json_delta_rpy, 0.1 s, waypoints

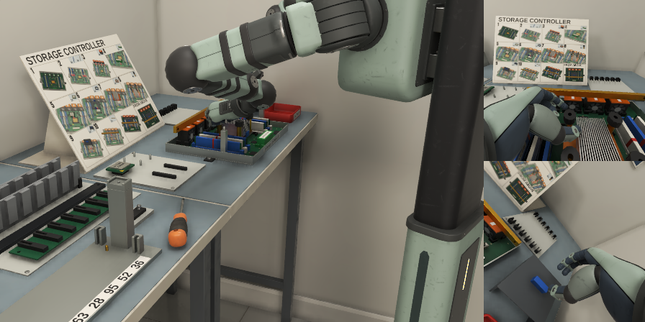R 673 -248 137, 1 -1 -100, 94 35 1, 28, tips 13 19 104, 20 60 106, 5 59 105, -8 34 55. L 526 21 65, 53 -55 -64, -71 -70 1, 23, tips 13 -15 104, 13 -66 105, 6 -37 60, -9 -34 54. Base. Camera -434 1052 481, 61 -71 -36, -75 -66 2

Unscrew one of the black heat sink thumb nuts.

{"right": {"position": {"x": -0.5, "y": -0.2, "z": 0.1}, "grip": 0.36, "thumb": {"thumb_x": -0.1, "thumb_y": 0.1, "thumb_z": 0.0}, "index": {"index_x": 0.0, "index_y": 0.1, "index_z": 0.0}, "middle": {"middle_x": 0.9, "middle_y": 0.6, "middle_z": 1.0}, "ring": {"ring_x": 0.0, "ring_y": 0.0, "ring_z": 0.1}}, "left": {"position": {"x": 3.2, "y": 5.4, "z": 32.0}, "rotation": {"roll": -0.1, "pitch": -0.4, "yaw": -15.8}, "grip": 0.27, "thumb": {"thumb_x": -0.3, "thumb_y": -0.3, "thumb_z": 0.2}, "index": {"index_x": 0.0, "index_y": 3.0, "index_z": 0.0}, "middle": {"middle_x": 0.0, "middle_y": 0.7, "middle_z": 2.6}, "ring": {"ring_x": 0.0, "ring_y": 0.0, "ring_z": 0.2}}, "base": {"forward": -0.3, "left": -0.1, "turn_left": 0.0}}
